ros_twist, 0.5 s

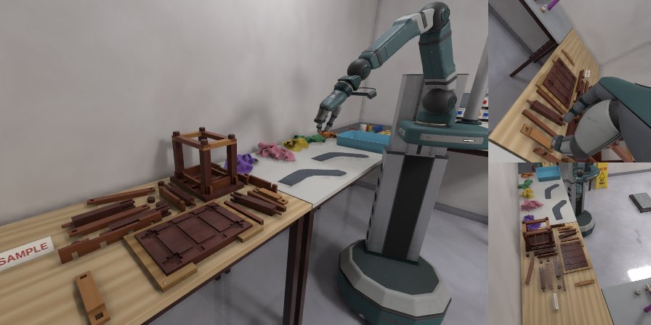R 457 -439 1101, -8 -21 -97, 84 -54 5, 14, tips 15 26 124, 15 66 125, 6 44 74. Base. Camera 1350 -387 1267, -87 -35 -33, -37 93 0

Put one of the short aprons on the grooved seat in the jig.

twist: {linear: {x: -0.034, y: -0.171, z: -0.146}, angular: {x: -0.26, y: 0.16, z: 0.11}}
gripper: {position: 0.012}
thumb: {thumb_x: 0.000, thumb_y: 0.000, thumb_z: 0.001}
index: {index_x: 0.000, index_y: 0.000, index_z: -0.001}
middle: {middle_x: 0.000, middle_y: 0.000, middle_z: 0.000}
cmd_vel: {linear: {x: 0.000, y: 0.000}, angular: {z: 0.000}}
